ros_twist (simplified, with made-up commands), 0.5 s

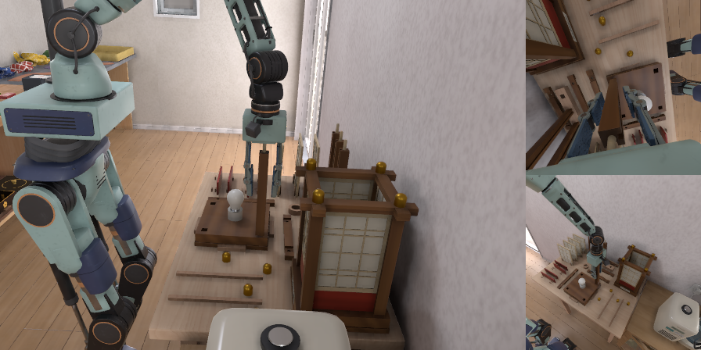R 476 -109 167, 1 0 -100, -100 3 -1, 44. Base. Camera 473 -1001 601, 0 91 -41, 100 2 4

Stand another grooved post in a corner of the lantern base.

twist: {linear: {x: 0.001, y: 0.000, z: 0.162}, angular: {x: 0.00, y: 0.00, z: 0.00}}
gripper: {position: 0.044}
cmd_vel: {linear: {x: 0.000, y: 0.000}, angular: {z: 0.000}}
